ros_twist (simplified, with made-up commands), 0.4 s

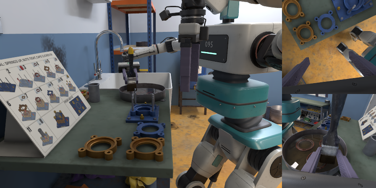R 344 -430 71, 14 89 -43, 99 -15 0, 50. L 320 163 186, 0 0 -100, -65 -76 -1, 128. Base. Camera 648 726 331, -28 -92 -27, -95 30 -2

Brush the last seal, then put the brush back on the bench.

right_twist: {linear: {x: -0.179, y: 0.020, z: -0.004}, angular: {x: 0.00, y: 0.00, z: -0.01}}
right_gripper: {position: 0.040}
left_twist: {linear: {x: 0.000, y: 0.000, z: 0.000}, angular: {x: 0.00, y: 0.00, z: 0.00}}
left_gripper: {position: 0.128}
cmd_vel: {linear: {x: 0.000, y: 0.000}, angular: {z: 0.000}}
